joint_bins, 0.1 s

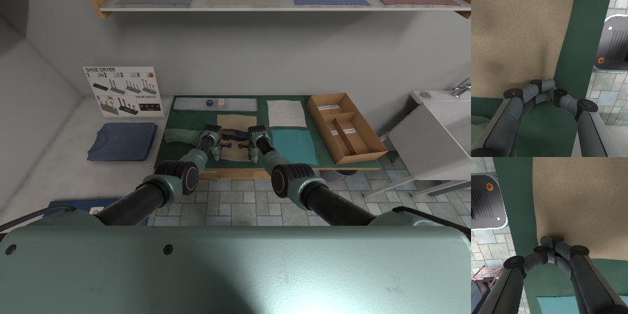R joints 37 -14 31 -11 -68 12, 570 -95 16, 2 1 -100, 100 0 2, 0, tips 0 2 141, 12 -6 143, -12 -4 143. L joints 39 -13 29 -11 -68 12, 574 101 17, 2 0 -100, -100 0 -2, 0, tips 0 2 143, 12 0 143, -12 -10 146. Torso joints 889. Base. Head 0 60. Camera 121 0 813, 49 0 -87, 0 -100 0

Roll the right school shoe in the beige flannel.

126 128 134 128 124 127 0 128 128 128 128 128 128 128 128 128 126 128 133 128 125 127 0 128 128 128 128 128 128 128 128 128 128 128 128 128 128 128
